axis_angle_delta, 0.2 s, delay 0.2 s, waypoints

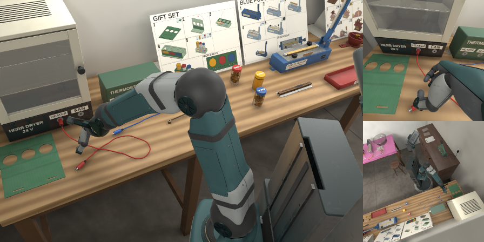R 537 -253 53, 44 34 -83, 20 -94 -27, 15, tips 17 26 106, 17 68 107, 7 44 74. Base. Camera 208 396 858, 0 -71 -70, -100 -6 6

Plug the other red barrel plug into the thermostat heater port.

position: -1.8 3.1 -1.4; rotation: -0.51 0.19 0.84 30.4; gripper: 1.4; thumb: 0.0 0.0 0.0; index: 0.0 0.0 0.0; middle: 0.0 0.0 -0.1
base: 0.0 0.0 0.0
